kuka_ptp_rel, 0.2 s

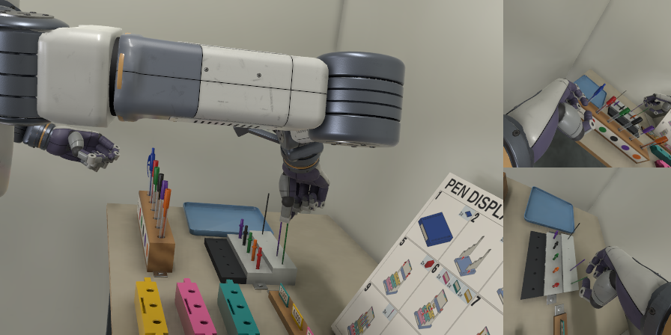R joints 92 44 -106 96 68 -44 39, 623 -160 890, -2 1 -100, 91 41 -1, 3, tips 17 34 106, 18 60 108, 6 43 74, -10 40 66, -21 39 60. L joints 24 73 -48 102 -14 17 156, 538 261 902, 13 -93 -34, -99 -14 0, 3, tips 17 -34 106, 18 -60 108, 7 -44 74, -10 -40 66, -21 -39 60. Torso joints 661. Camera -258 -826 1245, 73 64 -23, 68 -73 13

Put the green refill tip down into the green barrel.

R: GRIP(0.0)
R: SET_thumb({thumb_x 0.1, thumb_y 4.2, thumb_z -0.1})
R: SET_index({index_x 0.0, index_y -5.9, index_z -0.9})
L: GRIP(3.6)
